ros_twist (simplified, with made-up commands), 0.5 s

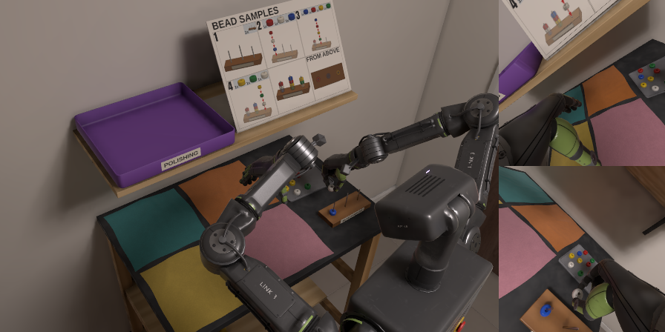R 452 -328 100, 0 0 -100, 100 -1 0, 8, tips 16 30 124, 15 61 126, 7 45 63, -10 43 56, -22 42 51. L 488 -62 234, 0 0 -100, -100 0 0, 96, tips 15 12 123, 21 -106 124, 4 -106 125, -13 -107 122, -28 -104 102. Base. Camera -127 656 1119, 53 -55 -65, -71 -70 2

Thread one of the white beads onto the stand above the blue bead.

right_twist: {linear: {x: -0.067, y: 0.052, z: -0.011}, angular: {x: 0.00, y: 0.00, z: 0.00}}
right_gripper: {position: 0.000}
right_thumb: {thumb_x: 0.000, thumb_y: 0.000, thumb_z: 0.000}
right_index: {index_x: 0.000, index_y: 0.000, index_z: 0.000}
right_middle: {middle_x: 0.000, middle_y: 0.000, middle_z: 0.000}
right_ring: {ring_x: 0.000, ring_y: 0.000, ring_z: 0.000}
right_little: {little_x: 0.000, little_y: 0.000, little_z: 0.000}
left_twist: {linear: {x: 0.000, y: 0.000, z: 0.000}, angular: {x: 0.00, y: 0.00, z: 0.00}}
left_gripper: {position: 0.096}
left_thumb: {thumb_x: 0.000, thumb_y: 0.000, thumb_z: 0.000}
left_index: {index_x: 0.000, index_y: 0.000, index_z: 0.000}
left_middle: {middle_x: 0.000, middle_y: 0.000, middle_z: 0.000}
left_ring: {ring_x: 0.000, ring_y: 0.000, ring_z: 0.000}
left_little: {little_x: 0.000, little_y: 0.000, little_z: 0.000}
cmd_vel: {linear: {x: 0.000, y: 0.000}, angular: {z: 0.000}}
